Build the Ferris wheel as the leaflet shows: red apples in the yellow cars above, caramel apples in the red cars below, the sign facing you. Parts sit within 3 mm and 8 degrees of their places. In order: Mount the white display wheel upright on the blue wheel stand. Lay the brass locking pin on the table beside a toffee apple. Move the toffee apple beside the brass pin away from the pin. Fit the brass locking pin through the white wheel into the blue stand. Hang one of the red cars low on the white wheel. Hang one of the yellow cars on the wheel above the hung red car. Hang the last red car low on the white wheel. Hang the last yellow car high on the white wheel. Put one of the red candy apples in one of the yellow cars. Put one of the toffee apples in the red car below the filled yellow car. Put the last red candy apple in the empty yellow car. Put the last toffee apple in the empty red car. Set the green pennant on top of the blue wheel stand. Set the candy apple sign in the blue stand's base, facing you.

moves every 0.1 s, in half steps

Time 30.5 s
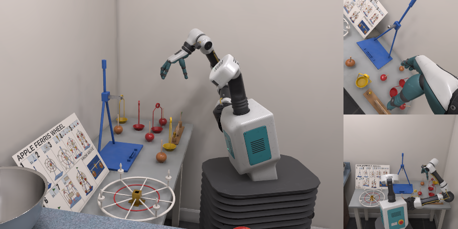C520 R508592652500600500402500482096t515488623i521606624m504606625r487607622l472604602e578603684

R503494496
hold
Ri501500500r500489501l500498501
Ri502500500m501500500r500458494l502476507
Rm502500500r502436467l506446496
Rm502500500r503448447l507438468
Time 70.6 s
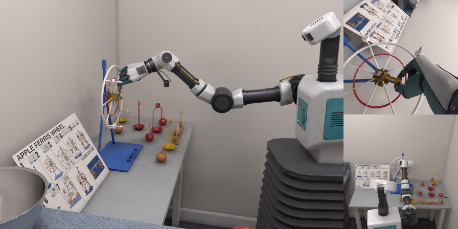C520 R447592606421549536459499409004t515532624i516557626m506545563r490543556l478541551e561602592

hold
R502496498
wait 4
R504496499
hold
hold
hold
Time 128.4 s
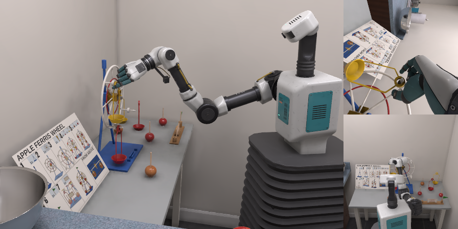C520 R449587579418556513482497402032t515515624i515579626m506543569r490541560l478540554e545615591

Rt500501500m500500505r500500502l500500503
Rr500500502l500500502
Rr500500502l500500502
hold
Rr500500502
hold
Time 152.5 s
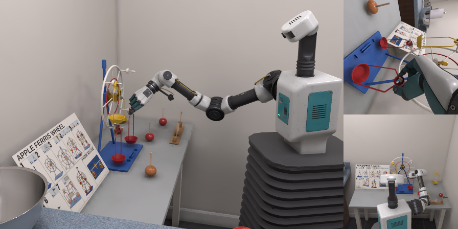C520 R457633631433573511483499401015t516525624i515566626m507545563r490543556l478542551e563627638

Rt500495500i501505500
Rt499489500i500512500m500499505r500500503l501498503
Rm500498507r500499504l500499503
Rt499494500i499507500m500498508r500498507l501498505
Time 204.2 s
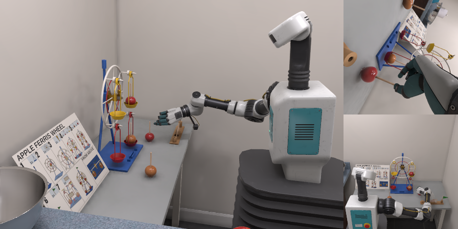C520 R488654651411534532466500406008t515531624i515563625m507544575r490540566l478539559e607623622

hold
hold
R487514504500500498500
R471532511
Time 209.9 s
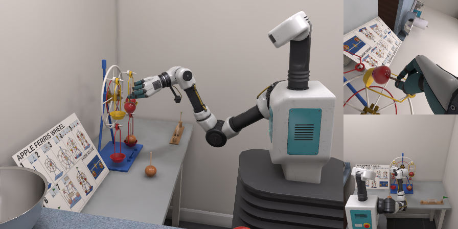C520 R462598580408535517482500402000t515539625i516555626m507544567r490541560l479540554e559638583

R492498498500500502500
R486498499
R479498502498500502500
R473498503496500501500
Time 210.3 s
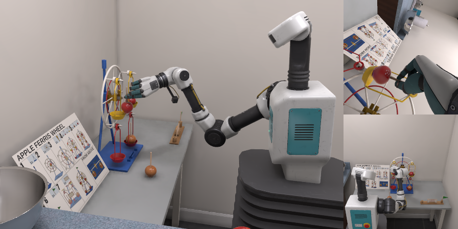C520 R458599580408534516482498402000t515539625i516555626m507544567r490541560l479540554e558637582

R469500504496500501500
R467502504496498501500
R471508504
R475512503498500502500
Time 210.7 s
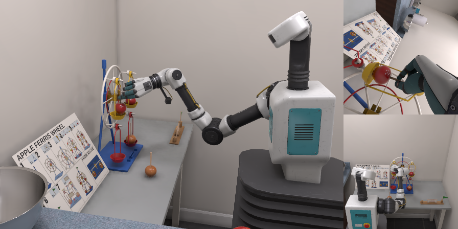C520 R451601582407535514483496402000t515539625i516555626m507544567r490541560l479540554e555635581

R484514501
R492512500
R498508500
hold
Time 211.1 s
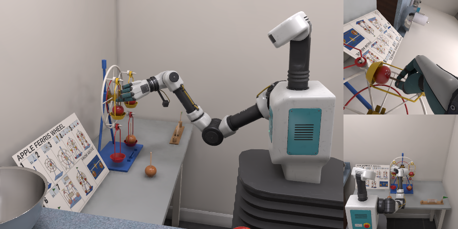C520 R449603582407534515483495402000t515539625i516555626m507544567r490541560l479540554e554635580

hold
hold
R502500498
R502504498498500500500
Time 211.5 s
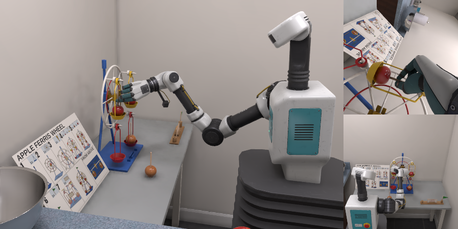C520 R449604582407534515483495402000t515539625i516555626m507544567r490541560l479540554e555635580

R502504498
R503502496
hold
hold
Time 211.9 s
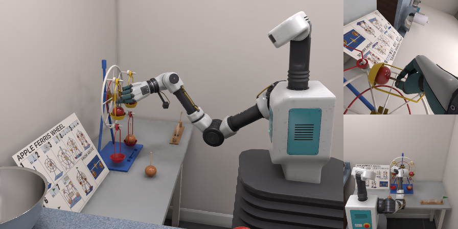C520 R449605582407534514483494402000t515539625i516555626m507544567r490541560l479540554e555636580

hold
Rt501506498i501494498
Rt500502499i500498499
Rt500499500i500501500
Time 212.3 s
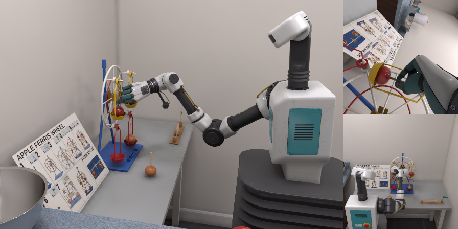C520 R449605582407534514483494402000t515538625i516555626m507544567r490541560l479540554e555636580

Rt500497500i500503500
Rt500495500i499505500
Rt500491499i499509499m500500502r500500502l500500502
Rt500494500i499507500m500501504r500498503l500498503
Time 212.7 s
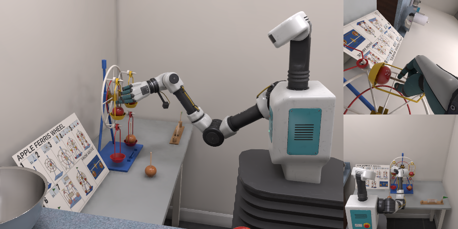C520 R449605582407534514483494402006t515532624i515562625m507544568r490541561l478540555e555636580

Ri500504500r500498503
Rm499501503r500499503l501499503
Ri500499500
Rm500500502
Rr500501502l500500501
Rl500500501
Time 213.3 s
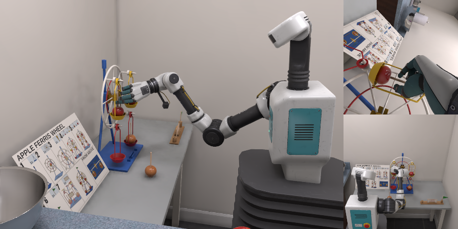C520 R449605582407534514483494402010t515530625i515563626m506545572r490540565l479539559e555636580

R505496497m500499501
R524488495
R547482491m500499501
R564490486502498500500m500500501
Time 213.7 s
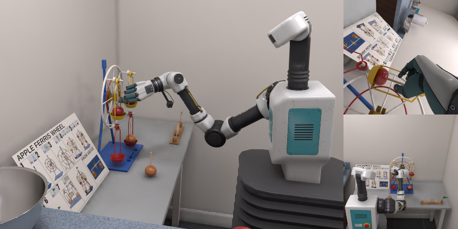C520 R455603581407534514483494402009t515530625i515563626m507544573r490540566l479539559e558638582

R569508483502496500500
R576546478500492502500
R581578473500488502500
R583596472502484502500
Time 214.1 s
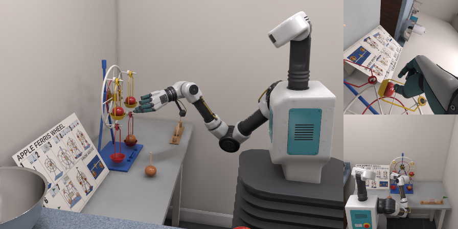C520 R471615577406533509489495401009t515530625i515563626m507544574r490540566l479539559e575646589

R582598469502482502500
R580604469504478501500
R575604470504474501500
R569604471506474499500
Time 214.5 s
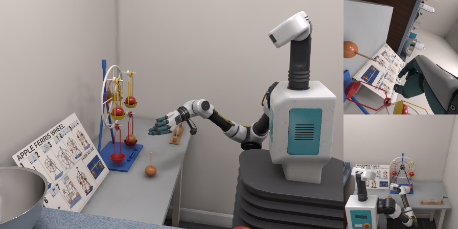C520 R488637570406532494505497400009t515530625i515563626m507544574r490540566l479539559e601650597

R562602474507476497500
R545582476505482497500
R530562482502488498500
R513532488
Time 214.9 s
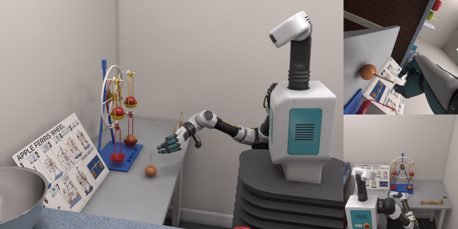C520 R496654566407534485516500401009t515530625i515563626m507544574r490540566l479539559e613650598

R503510495
R500498498
hold
R500496498500498500500
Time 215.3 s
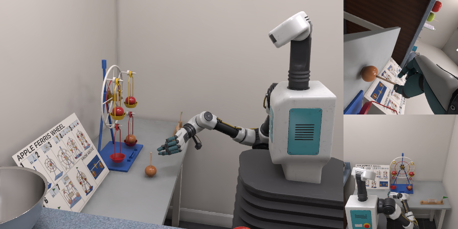C520 R496654566407534484517500401009t515530625i515563626m507544574r490540566l479539559e613650597

R500496498
hold
R498500498
R485514495
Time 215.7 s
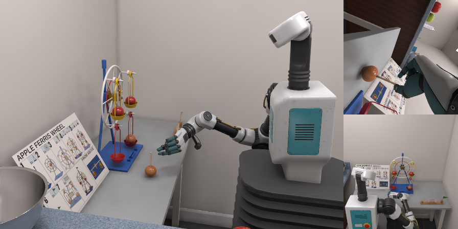C520 R496655566407534484517500402009t515530625i515563626m507544574r490540566l479539559e613650597

R471530492
R467536491500500498500
R469532490
R473528493
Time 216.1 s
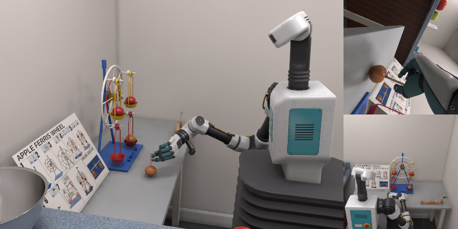C520 R489662564408534484517500402009t515530625i515563626m507544574r490540566l479539559e606656588

R479524494
R489512496
hold
hold
hold
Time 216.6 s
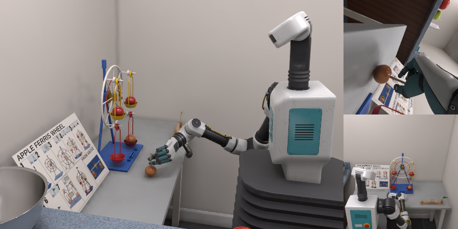C520 R486665564408534484517500402009t515530625i515563626m507544574r490540566l479539559e603658584

R502498498t500507500i500494500
R502498498502502500500
Rt501507500i501493500
Rt500506500i501493500
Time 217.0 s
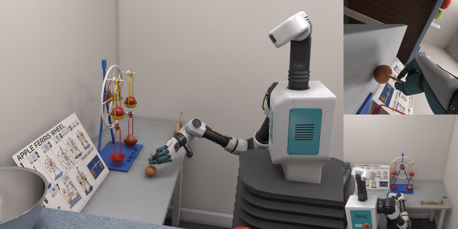C520 R487665564407535485517501401000t515537625i516557626m507544574r490540566l479539559e603658584

Rt500506500i501493500
Rt500506499
Rt501505498i501494498m500500499r500500499
Rt501507497i501493497m500500497r500500497l500501498
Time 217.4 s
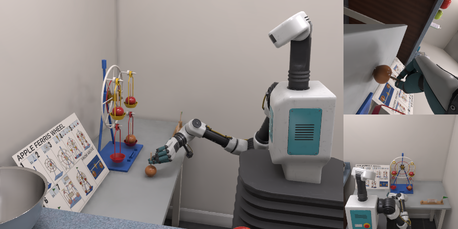C520 R487665564407534485516501401000t515539625i516554626m507544574r490540565l479539559e603658584

Rl501500497
Rm500500497r500500497l501500497
Ri501495498m500500497r500500497l500500498
Ri501495499m500500497l500501498
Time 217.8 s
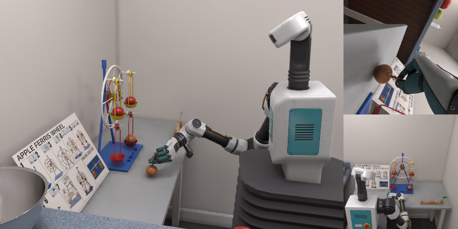C520 R487665564407534485516501401000t515541624i517552625m507544569r491540561l479539556e603658584

Rm500500497r500501498
Rm500500497l500501498
Rr499501498
Rm500500499
Rt500501499i500499499m500500502r500500501l500500501
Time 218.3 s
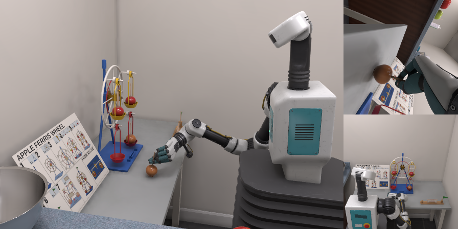C520 R487665564407534485516501401000t515541624i517551625m507544566r490541559l478540554e603658584

Rt500495500i499506500m500499505r500499504l500500503
Rt500491500i498511500m500499507l500499504
Rt500491500i499511500m500500506l500499502
Ri499507500m500500502r500500502l500500502
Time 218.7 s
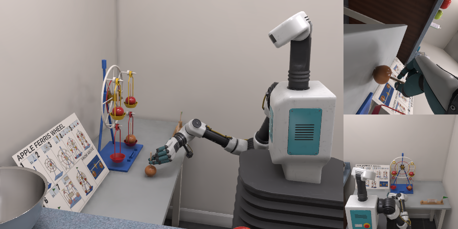C520 R487665564407534485516501401004t515533624i516560625m507543573r490540563l478540557e603658584

Rm500500501r500500502
Rr500500502l501500502
Rr500500502
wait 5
R502496500498498500500
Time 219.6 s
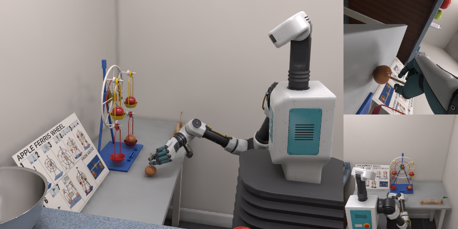C520 R487665564407534485516501401008t515530624i515563625m507543574r490540566l479539559e603658584

hold
hold
R502496498500500502500
hold
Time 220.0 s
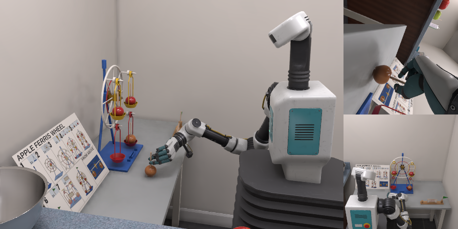C520 R487665564407534484517500402008t515530624i515563625m507543574r490540566l479539559e603657585

hold
Rt500504500i500496500
R500498498
Ri501496500
